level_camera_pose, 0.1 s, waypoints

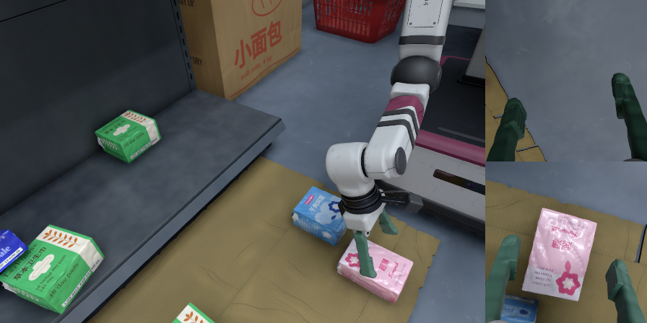R 216 583 358, 33 91 -26, -61 0 -79, 100. L 432 459 153, 5 100 -1, 77 -4 -63, 100. Camera 683, -6 67 74, 100 9 0
R554646340533591474439500421100 L608615288505600499577496437100

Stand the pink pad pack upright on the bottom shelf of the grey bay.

R554646340533591475439500421100 L608615288504600500577497437100
